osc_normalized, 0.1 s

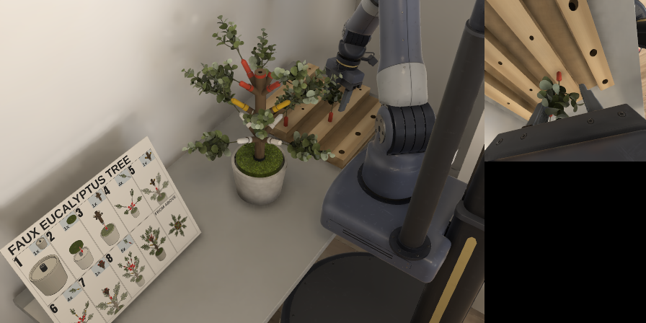R 352 -236 121, 7 23 -97, -96 26 0, 55. Base. Camera -218 965 1173, 43 -56 -71, -80 -60 -1

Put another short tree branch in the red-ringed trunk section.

[0.000, 0.002, 0.011, 0.000, 0.000, 0.000, 0.17, 0.000, 0.000, 0.000]
